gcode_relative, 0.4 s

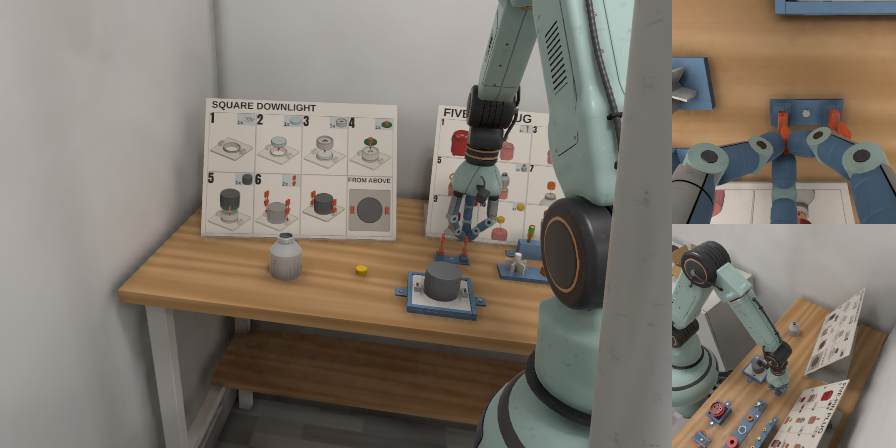R 241 -328 66, 0 0 -100, 100 -2 0, 3, tips 0 -8 146, 9 6 146, -8 5 146. Base. Camera -69 547 497, 53 -73 -43, -79 -61 5

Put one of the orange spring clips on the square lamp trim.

G91 G1 X-4.2 Y8.6 Z40.1 A0.0 B0.0 C0.0 S0.0
